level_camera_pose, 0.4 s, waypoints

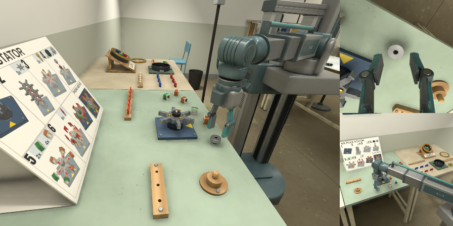R 171 297 483, 0 100 0, 61 0 -79, 44. Camera 1204, 3 47 88, 100 -7 0
R543574371500600500561500421044

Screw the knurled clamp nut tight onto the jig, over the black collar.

R543583371500600500562500421044
